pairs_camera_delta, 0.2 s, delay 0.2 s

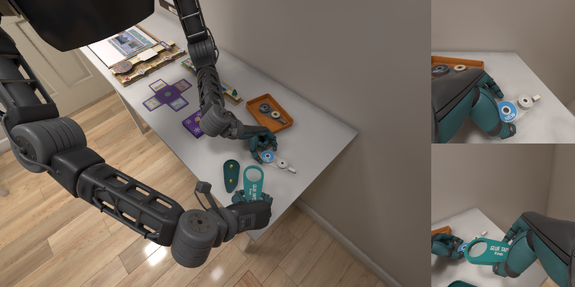R 96 132 541, 15 -15 98, 98 11 -14, 25, tips 14 20 124, 15 73 125, 6 46 63, -10 43 56. L 173 35 699, 46 81 36, -74 57 -35, 37, tips 15 -11 124, 15 -83 125, 6 -44 74, -10 -40 66. Camera 631, -6 -55 -83

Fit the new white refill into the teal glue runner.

R: position x=+0 y=+0 z=+0 grip=-15 thumb thumb_x=+1 thumb_y=+18 thumb_z=-4 index index_x=+2 index_y=-20 index_z=-5 middle middle_x=+0 middle_y=+0 middle_z=+0 ring ring_x=+0 ring_y=+0 ring_z=-1 | L: position x=+1 y=+0 z=+1 grip=-5 thumb thumb_x=+0 thumb_y=-5 thumb_z=+0 index index_x=+0 index_y=+6 index_z=+0 middle middle_x=+0 middle_y=+1 middle_z=+0 ring ring_x=+0 ring_y=+0 ring_z=+0
